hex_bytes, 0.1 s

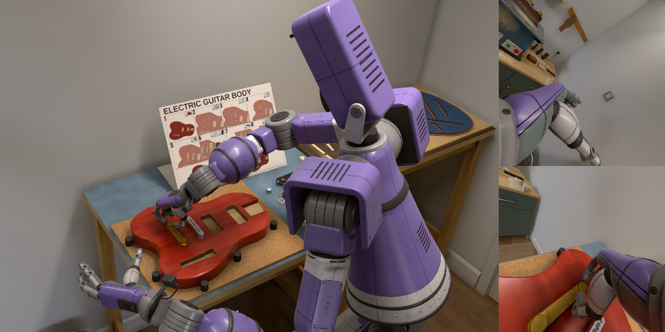R -176 1116 1251, 0 100 1, -89 -1 46, 12, tips 17 27 106, 18 64 108, 7 45 63, -10 43 56. L -248 872 859, -32 -1 95, 94 -12 31, 96, tips 15 12 123, 21 -106 124, 4 -106 125, -13 -107 122. Base. Camera 1181, 3 58 81, 100 -5 0

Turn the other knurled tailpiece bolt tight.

8068028018047FC5A9E117FF81080B8008008008008008278007F9820800800800800800800000800800800800800800800800800800800800800800800
